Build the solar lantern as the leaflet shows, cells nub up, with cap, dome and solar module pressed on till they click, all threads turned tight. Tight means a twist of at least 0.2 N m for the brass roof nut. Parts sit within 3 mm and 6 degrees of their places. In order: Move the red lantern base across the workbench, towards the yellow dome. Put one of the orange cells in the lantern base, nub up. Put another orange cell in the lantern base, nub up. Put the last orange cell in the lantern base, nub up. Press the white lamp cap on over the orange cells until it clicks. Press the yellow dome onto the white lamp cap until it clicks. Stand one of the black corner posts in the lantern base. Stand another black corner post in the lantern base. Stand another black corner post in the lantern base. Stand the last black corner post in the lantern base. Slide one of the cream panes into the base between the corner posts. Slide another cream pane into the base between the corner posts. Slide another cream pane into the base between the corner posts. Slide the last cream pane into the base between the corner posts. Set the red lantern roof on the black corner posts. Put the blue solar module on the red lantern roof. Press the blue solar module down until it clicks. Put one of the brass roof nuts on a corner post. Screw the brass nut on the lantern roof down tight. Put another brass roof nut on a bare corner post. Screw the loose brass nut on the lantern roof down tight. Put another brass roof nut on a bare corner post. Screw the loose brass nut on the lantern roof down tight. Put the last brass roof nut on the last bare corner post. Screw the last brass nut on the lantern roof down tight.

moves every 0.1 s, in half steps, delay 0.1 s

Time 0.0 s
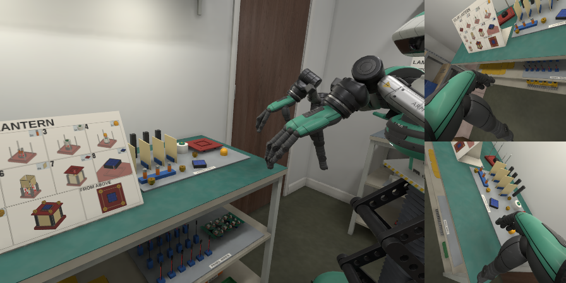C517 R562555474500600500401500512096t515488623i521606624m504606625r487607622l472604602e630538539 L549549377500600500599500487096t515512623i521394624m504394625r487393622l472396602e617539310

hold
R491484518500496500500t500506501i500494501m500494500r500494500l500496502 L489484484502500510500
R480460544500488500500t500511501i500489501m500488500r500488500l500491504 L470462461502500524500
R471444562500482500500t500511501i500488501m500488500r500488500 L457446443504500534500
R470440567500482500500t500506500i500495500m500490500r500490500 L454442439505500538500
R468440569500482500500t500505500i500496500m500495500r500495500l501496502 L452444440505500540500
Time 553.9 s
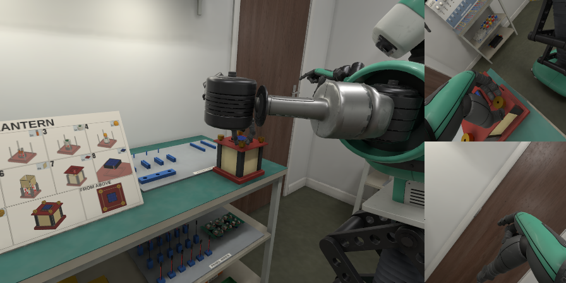C517 R618519558459576550452435559072t516488623i515606623m506544574r490540566l479539559e725511481 L529562455499600499412499452026t515473624i524433625m506433625r491458556l478458551e509514363

L502498499502394499500t500501500l500501503
L502502499500402500500i499499500r499501507l501502506
L502502499500404500500l500501503
L502502499500404500500r500501504l501503504
L500500500500404500500r500500502l501501503
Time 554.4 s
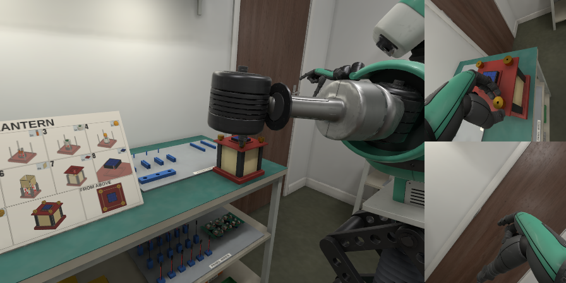C517 R618519558459576550452435559072t516488623i515606623m506544574r490540566l479539559e725511481 L529562455500600499496499400028t515474624i523432626m506432625r490459563l478460556e511511347

L500500500498400501500r500500502
L500500500499394503500
L501502502499390503500r500500501l500500501
L501502502498386501500t500495500i500505500m500505500
L500502500497384502500
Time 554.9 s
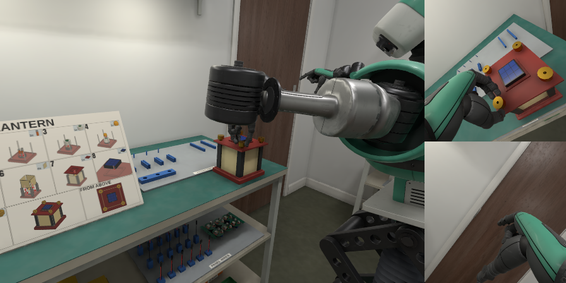C517 R618519558459576550452435559072t516488623i515606623m506544574r490540566l479539559e725511481 L529561455501600500572500430028t515474624i523432626m506432625r490460566l479461559e510509358

L500500500497404502500t500495500i500506500m500505500e510492603
L502500499497450502500t501500500i500506500m500505500
L499500498497506502500t501497499i500502499m500502499
L499500498498562501500t502491498i500503499m500504498r500500498l500500499
L501500497500598500500t502484496i499504498m500505497r500500497l500500497e493508406
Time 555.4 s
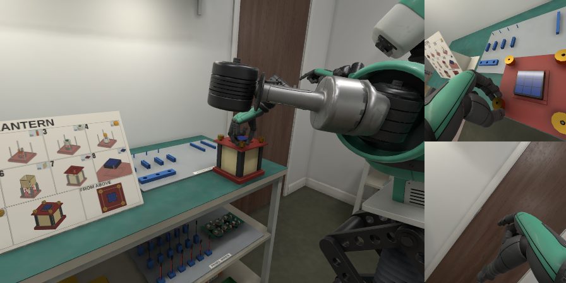C517 R618519558459576550452435559072t516488623i515606623m506544574r490540566l479539559e725511481 L529562455500600500597500476020t515472625i524437626m506437626r490460566l479461559e510508372

L501498497500612500500t501484495i499506498m500506497l501500497
L499498498503614501500i499507498m500507498r500500497
L497498499503610501500t499486496i499508498r500500497l501499498e511514412
L499498498503606501500l501500498
L498496501502600499500m500507497r500500497l500500498
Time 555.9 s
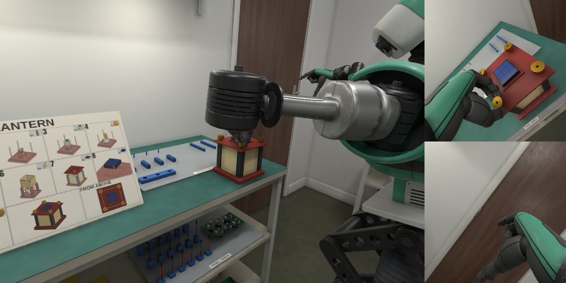C517 R618519558459576550452435559072t516488623i515606623m506544574r490540566l479539559e725511481 L529562455500600499543499410018t516470624i524437625m506437625r490460562l479461556e510511352

L498496501503598498500l500500498
L498498501503596498500
L498496501502596499500r500499497l500499498
L498496501502598499500e491502547
L498496501502606499500
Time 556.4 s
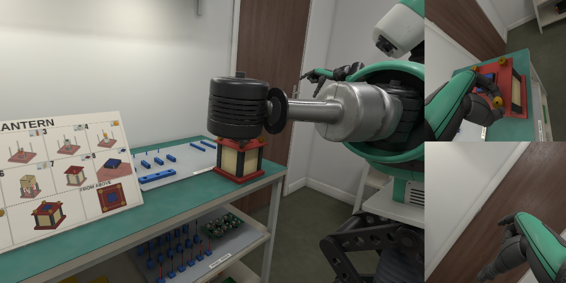C517 R618519558459576550452435559072t516488623i515606623m506544574r490540566l479539559e725511481 L529562455499600499457499410018t516470624i524437626m506437625r490460559l479460553e511514350

L498496501502612499500
L500496500500616500500t499486496r499499499l500499499
L501496502500616500500e505500606
L501496502499616498500
L501496502499598498500t499492498i499505499m500505499
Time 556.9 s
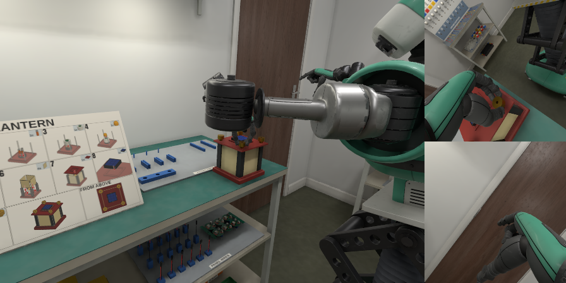C517 R618519558459576550452435559072t516488623i515606623m506544574r490540566l479539559e725511481 L529562455499600500401499487018t516470624i524437626m506437625r490458556l478459551e509515372

Lt500499500i500501500m500501500
L502498499498496501500t500501500i500499500m500499500e500494500
L501498497498440501500t499501500i500499500m500498500e489494451
L499498498500402500500t499501500i500498500m500498500
L499498498500388500500t500502500i500497500m500497500
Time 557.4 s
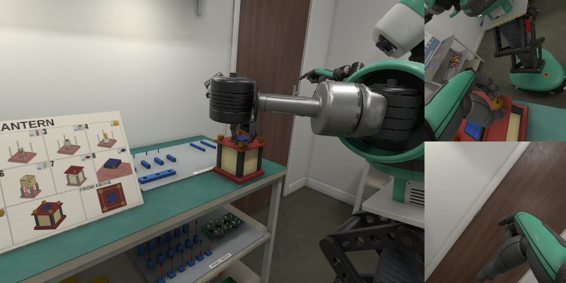C517 R618519558459576550452435559072t516488623i515606623m506544574r490540566l479539559e725511481 L529562455499600500401499511022t515472625i524436626m507435626r490458556l478459551e510515379

L499498498500386500500t501504499i500496499m500496499e497494393
L502498499501384497500t501503499m500497499
L502498499501388497500t500501500m500499500r500501504l500500503
L502498499502396499500i499499500r500501503l500501503
L502500499500402500500i499500500r500501507l501502506e510486450
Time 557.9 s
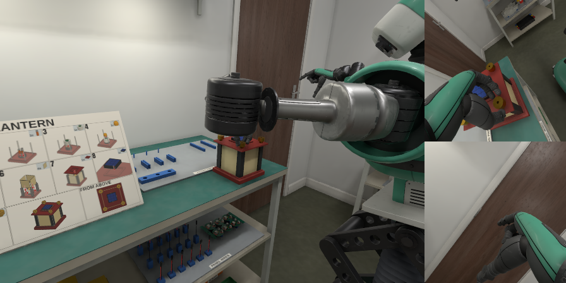C517 R618519558459576550452435559072t516488623i515606623m506544574r490540566l479539559e725511481 L529562455500600499446499416029t516475624i525431625m507431625r490459558l478459553e510514351

L502500499500404500500
L501500502500404500500l500500503
L500500500500402500500r500500502l500500502
L501500502499400503500r500500502l500500502
L500500500499396503500e491478563
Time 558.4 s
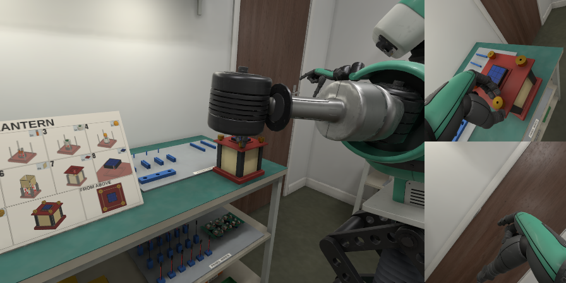C517 R618519558459576550452435559072t516488623i515606623m506544574r490540566l479539559e725511481 L529562455501600499522499402029t516475625i524431625m507431626r490460564l478460558e511512348

L501500502498390501500
L500500500497386502500t499495500i500504500m500505500r500500501
L500500500497384502500m500506500
L500498500498402504500t500495500i500504500m500506500e510490603
Lt500500499i500504500m500506499
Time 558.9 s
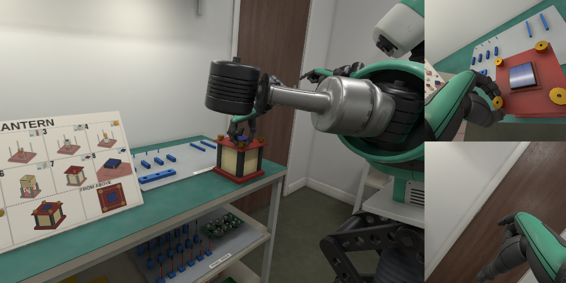C517 R618519558459576550452435559072t516488623i515606623m506544574r490540566l479539559e725511481 L529562455501600501594499465023t515472625i524434625m507435626r490460566l478461559e510508370

L500498500497506502500i500504500m500501499
L499500498497562499500t501500500i500505500
L501500497500598500500i500501500m500502499e492510405
L501500497502612499500t500494499i500501499m500505499r500500499
L502498499502614499500t500488497i499504498m499507498r500500497l501500498e506516396
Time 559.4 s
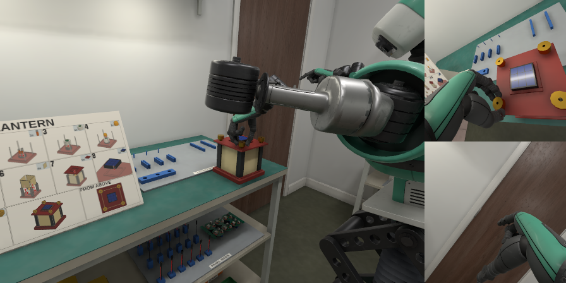C517 R618519558459576550452435559072t516488623i515606623m506544574r490540566l479539559e725511481 L529562455500600499587500450022t515474625i524437626m507437625r490460566l478461559e510508366

L502496499502610499500t500485495i499508497m499508497
L502496499503606501500t500486496r500500497l501499497
L500496500504602500500i499508498r500500497
L500496500503598498500m500508497l501500498
L500496500502596499500r500500497l500500498
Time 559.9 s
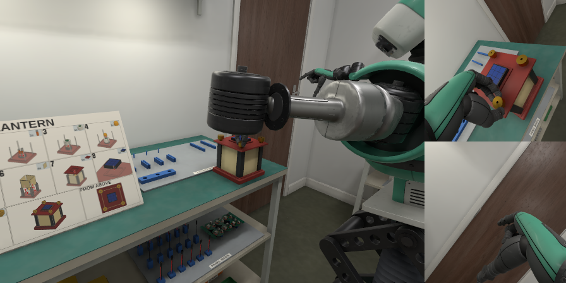C517 R618519558459576550452435559072t516488623i515606623m506544574r490540566l479539559e725511481 L529562455499600499498499400018t515470624i524437625m506438625r490460562l479460556e511512347

L500496500502596499500l500500498e493502532
L500496500502598499500
L500496500502606499500t499487496r500499497l500499498
L500496500500612500500
L500496500499614498500e498500602
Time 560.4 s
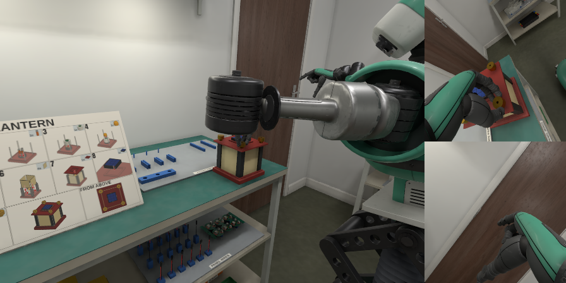C517 R618519558459576550452435559072t516488623i515606623m506544574r490540566l479539559e725511481 L529562455499600500427499432018t515470624i524437625m506438626r490460559l479460554e510514357

L500496500499616498500r500499498l500499498
L502496499500616500500
L502496499500598500500
L500496500498556501500r500498499e512494551
hold
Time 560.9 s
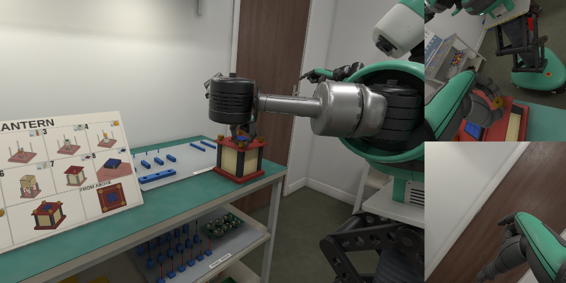C517 R618519558459576550452435559072t516488623i515606623m506544574r490540566l479539559e725511481 L529562455500600501404500529018t515470624i524437625m506438626r490458556l478458551e511515383

hold
L499496498
hold
Lt499492498i499505498m500505498
L499496498500496500500t500498500i500501500m500501500
L499496498500480500500t500501500i500499500m500499500
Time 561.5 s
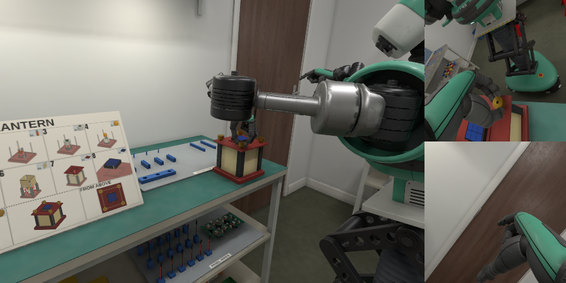C517 R618519558459576550452435559072t516488623i515606623m506544574r490540566l479539559e725511481 L529562455500600500405500532019t515471624i524437625m506438626r490457555l478458551e512514383

L500496500500446500500t500501500i500499500m500499500
L499498498500416500500t500502500i500498500m500499500e486500427
L499500498499400498500t500502500i500498500m500498500
L499500498499398498500t501504500i500496500m500496500
L499500498500398500500t500502500i500497500m500497499e500492409
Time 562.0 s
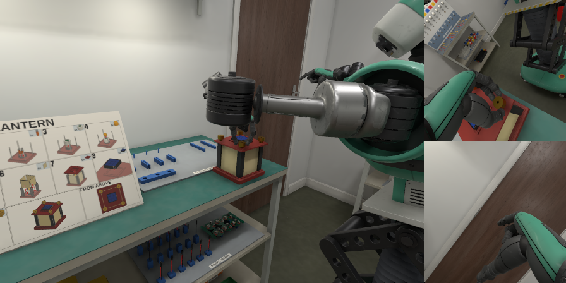C517 R618519558459576550452435559072t516488623i515606623m506544574r490540566l479539559e725511481 L529562455499600499402499479024t515473624i525434626m506435626r490457555l478458551e509514370

L500498500500398500500i499498500m500497499r500501502l500501501
L502500499502398499500r500502506l501502505
L502500499502400499500r500502505l500502504
L502500499502402499500r500502507l501502506
L502500499500406500500e506488475
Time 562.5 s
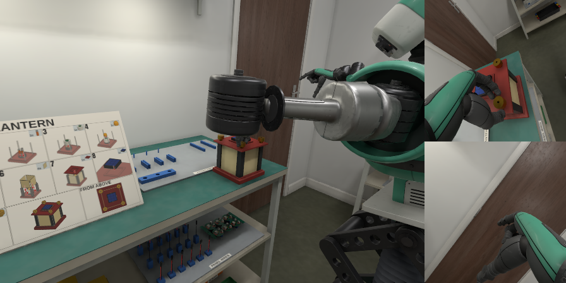C517 R618519558459576550452435559072t516488623i515606623m506544574r490540566l479539559e725511481 L529562455500600499457499410029t515475624i524431626m506431625r490459560l478460555e511513350

L503500501500406500500r500501504l501500504
L503500501499404503500l500500502
L502500499499402503500
L500500500498400501500r500500501e492478565
L500500500498398501500
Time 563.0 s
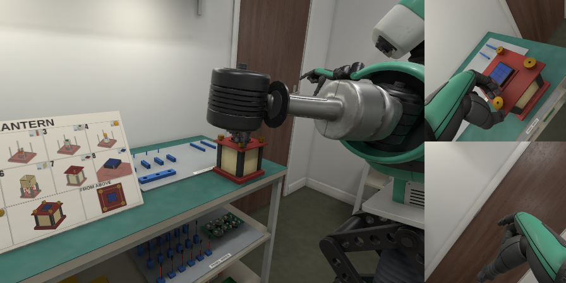C517 R618519558459576550452435559072t516488623i515606623m506544574r490540566l479539559e725511481 L529562455501600500550500413029t515475624i524431626m506431625r490460565l479461559e510509354

L501500502497398502500
L500502500497398502500e505484609
L500502500497402502500
L502500499498434504500
hold
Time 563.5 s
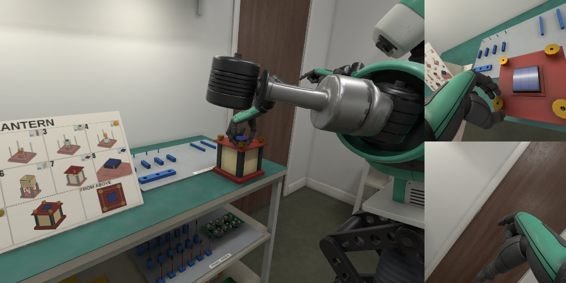C517 R618519558459576550452435559072t516488623i515606623m506544574r490540566l479539559e725511481 L529562455501600501597499477029t515475624i524431626m506431625r490460566l479461559e510506374

L501498497498494501500
hold
hold
hold
Lt500499500i500503500m501502500
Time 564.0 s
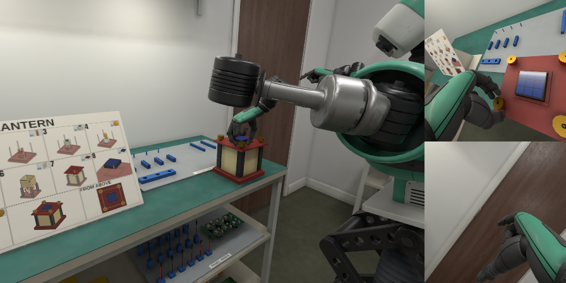C517 R618519558459576550452435559072t516488623i515606623m506544574r490540566l479539559e725511481 L529561455500600500599500490029t515475624i524431626m506431625r490460566l479461559e511506378

L500500500t500495500i500506500m501505500
Li500506500m500505500
Lt500496500i500506500m500505500
Lt500501500i500502500m500505500
Lt500498499i500503499m500501499
Lt501488497i499507498m500504498r500500499l500500499
